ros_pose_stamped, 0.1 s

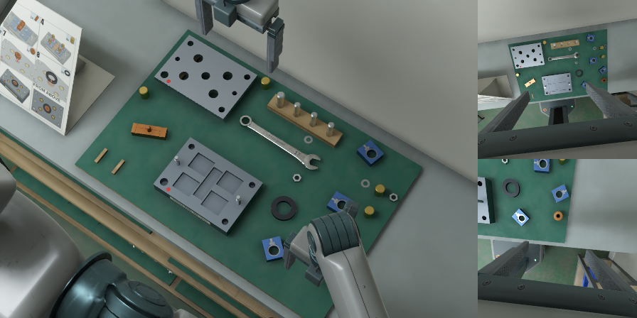R 375 -403 181, -4 0 -100, -5 -100 1, 128. L 580 -85 479, 0 0 -100, 0 -100 0, 128. Base. Camera -10 -527 1658, 32 25 -92, 57 -82 -3
right_pose: {position: {x: 0.3751, y: -0.4026, z: 0.1805}, orientation: {x: 0.999, y: -0.024, z: -0.022, w: 0.002}}
right_gripper: {position: 0.1280}
left_pose: {position: {x: 0.5798, y: -0.0845, z: 0.4790}, orientation: {x: -1.000, y: 0.000, z: 0.001, w: 0.001}}
left_gripper: {position: 0.1280}
base: {forward: 0.0000, left: 0.0000, turn_left: 0.000}

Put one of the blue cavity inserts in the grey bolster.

right_pose: {position: {x: 0.3811, y: -0.3717, z: 0.1611}, orientation: {x: 1.000, y: -0.009, z: -0.009, w: -0.001}}
left_pose: {position: {x: 0.5797, y: -0.0846, z: 0.4791}, orientation: {x: -1.000, y: 0.000, z: 0.001, w: 0.001}}
base: {forward: 0.0000, left: -0.0001, turn_left: 0.000}
